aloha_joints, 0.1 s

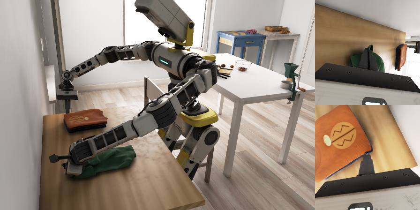R joints 68 60 -93 57 -51 61 -91, 502 -403 39, 18 50 -85, 94 -33 1, 0. L joints 76 27 -108 50 -30 44 -27, 599 115 48, 20 -69 -70, -35 -71 61, 3. Torso joints 371. Base. Camera 713 1041 710, -44 -80 -41, -88 47 3
[1.322, 0.474, -1.887, 0.866, -0.530, 0.773, -0.469, 0.02, 1.188, 1.052, -1.618, 0.993, -0.896, 1.065, -1.592, 0.00, 0.371, 0.000, 0.000, 0.000]

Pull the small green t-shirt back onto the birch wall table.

[1.322, 0.474, -1.888, 0.866, -0.530, 0.773, -0.468, 0.00, 1.193, 1.057, -1.616, 0.994, -0.898, 1.073, -1.592, 0.00, 0.371, 0.000, 0.000, 0.000]
